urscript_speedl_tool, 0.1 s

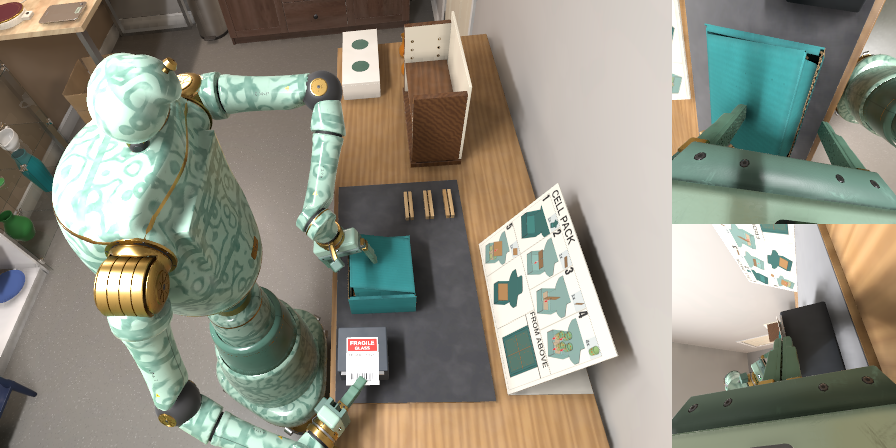R -70 1073 307, 64 0 77, -1 100 1, 0. L -76 1032 604, 33 94 -1, -94 33 2, 101. Base. Camera 1158, -10 81 58, 99 12 0

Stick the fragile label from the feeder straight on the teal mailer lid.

speedl(in_tool([0.000, 0.000, 0.000, 0.00, 0.00, 0.00]), a=5) # right
rq_move(255) # right
speedl(in_tool([0.000, 0.000, 0.000, 0.00, 0.00, 0.00]), a=5) # left
rq_move(23) # left
set_base([0.000, 0.000, 0.00])
